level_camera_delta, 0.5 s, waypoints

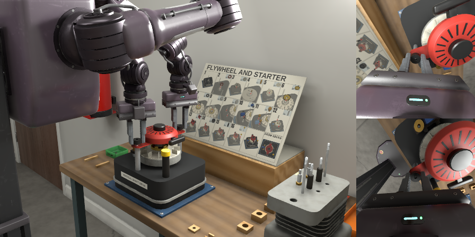R -126 396 1039, 0 100 0, 94 0 35, 25. L 6 396 1172, 0 100 0, -94 0 -35, 25. Base. Camera 598, 0 30 95, 100 0 0

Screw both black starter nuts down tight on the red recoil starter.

R500501499500560500516 L500499500500561500515 B500500500
